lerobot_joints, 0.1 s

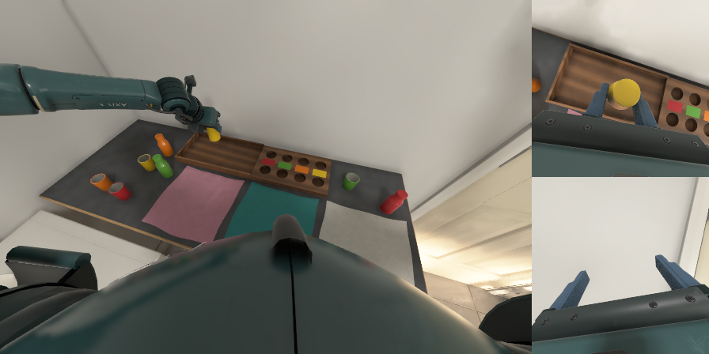R joints -4 77 46 119 33 -26 21, 446 -454 635, 87 0 48, -24 -87 43, 110. L joints 105 48 -120 100 -115 47 -121, 591 241 161, 58 -6 -81, -11 -99 0, 38. Torso joints 504. Base. Head 6 52. Camera 104 8 530, 62 6 -78, 10 -99 0
{"right_j1.pos": -4.0, "right_j2.pos": 77.2, "right_j3.pos": 46.1, "right_j4.pos": 118.9, "right_j5.pos": 32.9, "right_j6.pos": -25.6, "right_j7.pos": 21.1, "right_grip.pos": 100, "left_j1.pos": 104.8, "left_j2.pos": 48.2, "left_j3.pos": -119.9, "left_j4.pos": 99.5, "left_j5.pos": -114.8, "left_j6.pos": 46.6, "left_j7.pos": -121.3, "left_grip.pos": 35, "t1.pos": 504.0, "forward.pos": 0.0, "left.pos": 0.0, "turn_left.pos": 0.0, "pan.pos": 5.8, "tilt.pos": 51.6}

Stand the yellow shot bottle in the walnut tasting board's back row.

{"right_j1.pos": -12.5, "right_j2.pos": 87.3, "right_j3.pos": 47.7, "right_j4.pos": 120.0, "right_j5.pos": 26.2, "right_j6.pos": -38.1, "right_j7.pos": 15.2, "right_grip.pos": 100, "left_j1.pos": 104.7, "left_j2.pos": 48.1, "left_j3.pos": -119.9, "left_j4.pos": 99.4, "left_j5.pos": -114.9, "left_j6.pos": 46.6, "left_j7.pos": -121.2, "left_grip.pos": 31, "t1.pos": 504.8, "forward.pos": 0.0, "left.pos": 0.0, "turn_left.pos": 0.0, "pan.pos": 5.8, "tilt.pos": 51.6}
